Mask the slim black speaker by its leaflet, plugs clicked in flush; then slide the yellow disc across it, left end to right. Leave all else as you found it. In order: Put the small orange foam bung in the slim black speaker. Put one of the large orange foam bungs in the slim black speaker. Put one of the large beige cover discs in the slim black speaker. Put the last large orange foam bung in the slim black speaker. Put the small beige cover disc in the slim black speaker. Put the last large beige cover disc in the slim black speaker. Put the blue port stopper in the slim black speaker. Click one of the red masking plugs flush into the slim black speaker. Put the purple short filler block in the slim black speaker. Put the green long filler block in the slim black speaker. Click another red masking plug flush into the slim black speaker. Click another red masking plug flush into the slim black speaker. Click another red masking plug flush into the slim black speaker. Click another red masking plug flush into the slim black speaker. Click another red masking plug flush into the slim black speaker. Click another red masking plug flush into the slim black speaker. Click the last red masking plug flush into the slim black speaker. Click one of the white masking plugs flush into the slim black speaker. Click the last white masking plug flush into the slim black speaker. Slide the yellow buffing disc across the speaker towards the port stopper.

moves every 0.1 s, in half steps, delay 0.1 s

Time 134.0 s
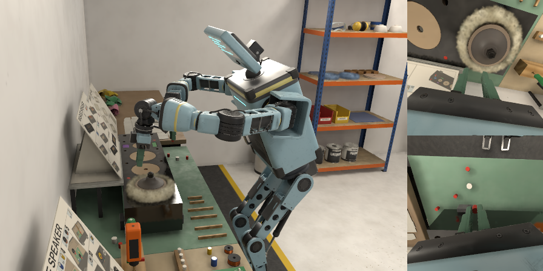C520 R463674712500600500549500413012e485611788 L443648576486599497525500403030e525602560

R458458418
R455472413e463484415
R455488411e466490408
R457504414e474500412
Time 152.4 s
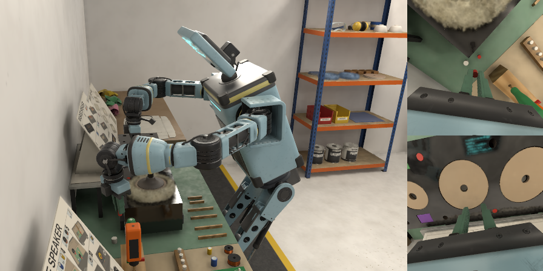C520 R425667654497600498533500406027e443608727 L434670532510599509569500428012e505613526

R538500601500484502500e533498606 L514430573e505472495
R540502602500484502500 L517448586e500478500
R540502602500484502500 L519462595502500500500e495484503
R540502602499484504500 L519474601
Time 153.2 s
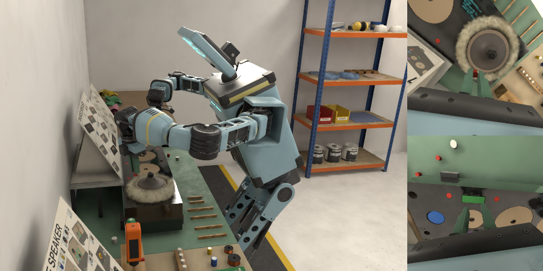C520 R442667698492600495555500416027e465608772 L442653571510599509569500428012e504605527

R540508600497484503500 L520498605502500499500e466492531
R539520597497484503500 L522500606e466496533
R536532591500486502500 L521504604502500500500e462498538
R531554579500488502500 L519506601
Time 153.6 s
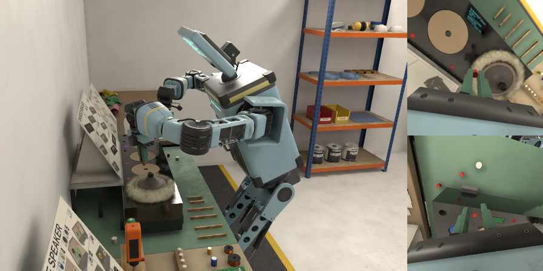C520 R450670719490599492564500423027e489609790 L446653594510599509569500428012e496604534

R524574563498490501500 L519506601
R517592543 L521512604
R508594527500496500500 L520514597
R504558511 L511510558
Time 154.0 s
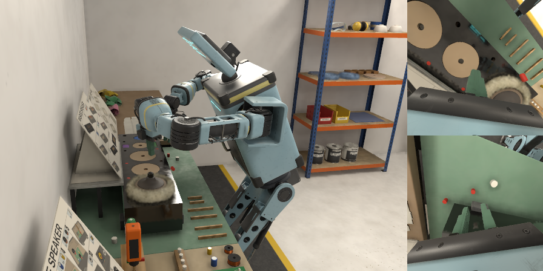C520 R455687731491599490569499428027e504610796 L451655616510599509569500428000e487605545

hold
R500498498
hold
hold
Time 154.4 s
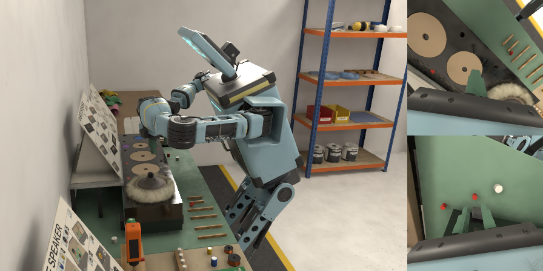C520 R456692732490599490570499428027e504611796 L452655621510599509569500428000e484606549

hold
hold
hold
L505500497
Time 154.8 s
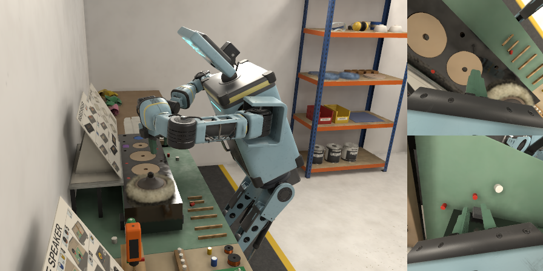C520 R455692732491599490570499428027e504611796 L452655621510599509569500428000e484606549

L530502486498498501500
L557506474497494503500
L576516464495492505500
L583526460495494505524
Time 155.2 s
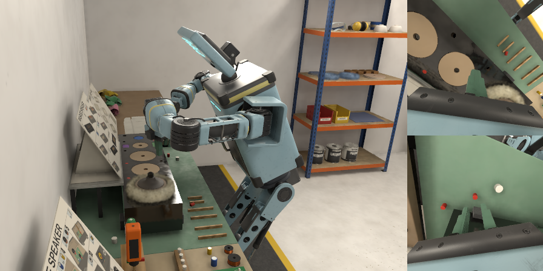C520 R455692732491599490570499428027e504611796 L460656617508599508571500430000e487606544

L585536460495494505500
L581548463495492505500
L574558466495494503500e537522464
L567568468495494503500e534526471
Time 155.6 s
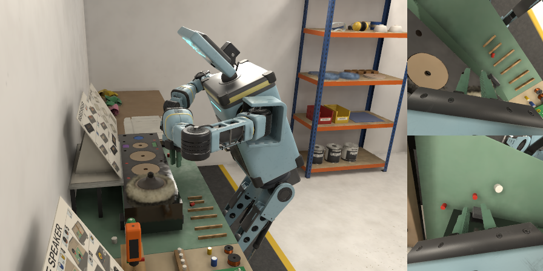C520 R455692732491599490570499428027e504611796 L478665609503600504575500434024e496609534

L557578474495496503500
R500500500 L548584478498496501500
L537590482498496501500
L528592486
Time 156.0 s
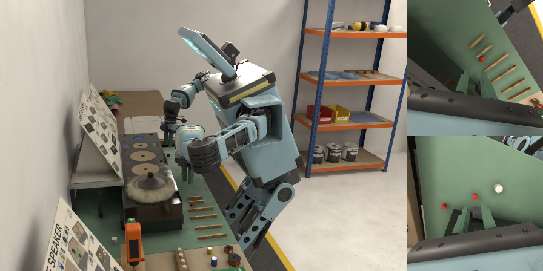C520 R455692732490599490570499428027e504611796 L489683603501600501577500437024e503617528

L518584494
L509566496e507532504
L502538499
L500512500
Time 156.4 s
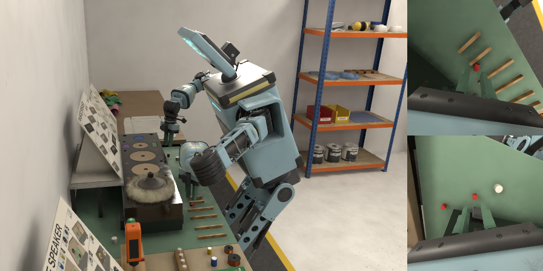C520 R456692732491599490570499428027e504611796 L493698602500600500578500437024e507628528

hold
hold
L498506491500498500500
L497514485
L498520489500498502500
